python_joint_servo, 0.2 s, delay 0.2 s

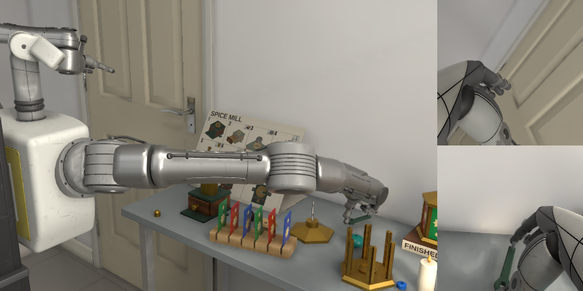R joints 69 77 -95 64 -62 14 -160, 767 -519 39, 28 29 -91, 90 -42 14, 52, tips 11 4 134, 17 97 136, 7 47 75, -11 43 66. L joints -17 126 39 123 -127 79 -9, 577 418 405, 94 -4 -33, -5 -100 -2, 104, tips 9 10 133, 25 -112 135, 7 -113 135, -11 -113 131. Torso joints 633. Base. Camera -516 -1054 690, 73 61 -31, 64 -77 0
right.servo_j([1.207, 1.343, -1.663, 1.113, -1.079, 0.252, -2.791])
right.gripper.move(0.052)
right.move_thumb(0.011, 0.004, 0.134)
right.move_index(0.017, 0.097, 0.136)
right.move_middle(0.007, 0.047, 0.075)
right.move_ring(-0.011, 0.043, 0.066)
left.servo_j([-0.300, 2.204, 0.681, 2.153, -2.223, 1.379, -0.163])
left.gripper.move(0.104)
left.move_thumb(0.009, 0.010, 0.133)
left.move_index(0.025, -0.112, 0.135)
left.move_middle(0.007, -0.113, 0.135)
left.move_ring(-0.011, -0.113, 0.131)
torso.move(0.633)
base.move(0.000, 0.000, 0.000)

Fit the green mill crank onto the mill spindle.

right.servo_j([1.240, 1.360, -1.670, 1.124, -1.093, 0.277, -2.773])
right.gripper.move(0.037)
right.move_thumb(0.011, 0.015, 0.134)
right.move_index(0.017, 0.087, 0.136)
right.move_middle(0.007, 0.047, 0.070)
right.move_ring(-0.011, 0.045, 0.062)
